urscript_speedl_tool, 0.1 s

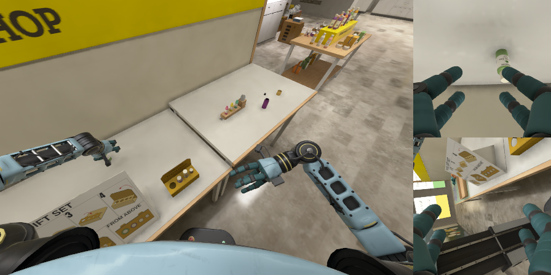R 109 455 160, -87 41 -28, 39 91 12, 99, tips 19 -58 131, 19 58 131, -19 58 131, -19 -58 131. L -508 610 378, -30 87 40, -80 0 -60, 47, tips 18 32 131, 19 -32 131, -19 -31 131, -19 31 131. Base. Camera 1541, 0 79 61, 100 0 0

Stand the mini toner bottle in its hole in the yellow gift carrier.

speedl(in_tool([0.000, 0.000, 0.000, 0.00, 0.00, 0.00]), a=5) # right
rq_move(27) # right
set_thumb([0.000, 0.000, 0.000]) # right
set_index([0.000, 0.000, 0.000]) # right
set_middle([0.000, 0.000, 0.000]) # right
set_ring([0.000, 0.000, 0.000]) # right
speedl(in_tool([-0.029, 0.097, 0.048, -0.04, 0.00, -0.05]), a=5) # left
rq_move(148) # left
set_thumb([0.000, 0.000, 0.000]) # left
set_index([0.000, 0.000, 0.000]) # left
set_middle([0.000, 0.000, 0.000]) # left
set_ring([0.000, 0.000, 0.000]) # left
set_base([0.000, 0.000, 0.00])
